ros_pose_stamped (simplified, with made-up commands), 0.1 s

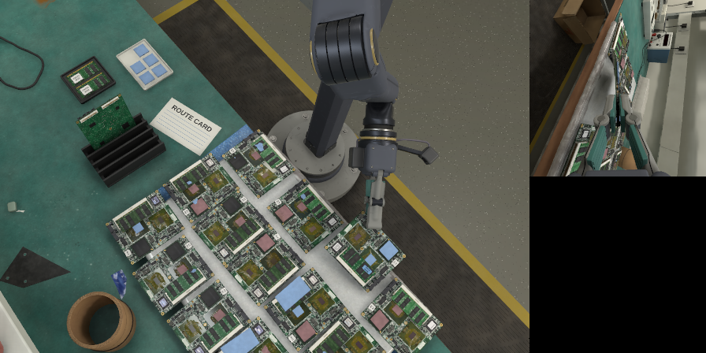R 324 367 83, 61 68 -40, 25 31 92, 4. Camera 663 422 925, -27 -26 -93, -77 64 4
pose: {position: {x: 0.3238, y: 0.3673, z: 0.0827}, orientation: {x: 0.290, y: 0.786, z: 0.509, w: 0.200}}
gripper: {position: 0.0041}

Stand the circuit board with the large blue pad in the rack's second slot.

pose: {position: {x: 0.3420, y: 0.3372, z: 0.0907}, orientation: {x: 0.257, y: 0.786, z: 0.504, w: 0.249}}
gripper: {position: 0.0000}
